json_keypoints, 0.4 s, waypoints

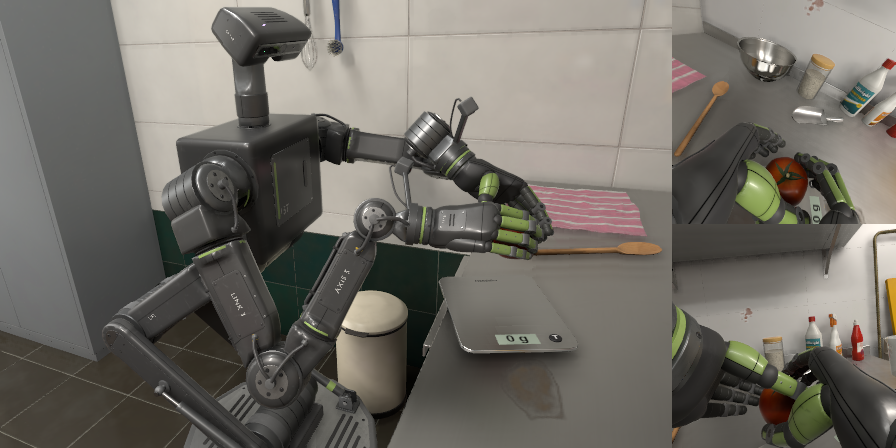R 534 -84 135, 65 57 -51, 76 -41 51, 61, tips 15 7 125, 21 81 126, 4 84 125, -12 78 122, -27 79 109. L 537 -81 147, 38 -69 -61, -79 -58 16, 87, tips 15 4 124, 21 -97 126, 4 -98 125, -12 -98 122, -28 -98 106. Camera 556 -839 460, -37 85 -38, 92 38 -4
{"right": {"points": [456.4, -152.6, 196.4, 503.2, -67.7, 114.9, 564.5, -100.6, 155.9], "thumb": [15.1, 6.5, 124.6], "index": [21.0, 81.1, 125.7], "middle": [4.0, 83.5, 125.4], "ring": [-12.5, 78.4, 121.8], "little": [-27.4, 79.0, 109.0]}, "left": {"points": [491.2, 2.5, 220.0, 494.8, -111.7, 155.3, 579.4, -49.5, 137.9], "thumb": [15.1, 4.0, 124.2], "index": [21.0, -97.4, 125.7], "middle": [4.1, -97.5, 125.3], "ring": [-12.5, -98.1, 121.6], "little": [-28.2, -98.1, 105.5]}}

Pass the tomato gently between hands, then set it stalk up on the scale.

{"right": {"points": [456.3, -152.4, 196.8, 508.5, -70.5, 119.0, 558.8, -97.4, 152.6], "thumb": [15.1, 11.4, 124.7], "index": [21.0, 80.3, 125.7], "middle": [4.1, 82.5, 124.9], "ring": [-12.4, 77.3, 121.7], "little": [-27.4, 78.8, 109.0]}, "left": {"points": [492.9, -1.3, 214.5, 496.4, -115.7, 150.0, 581.4, -53.2, 132.5], "thumb": [15.2, 4.4, 124.2], "index": [21.0, -97.5, 124.9], "middle": [4.1, -97.7, 125.3], "ring": [-12.5, -97.9, 121.6]}}
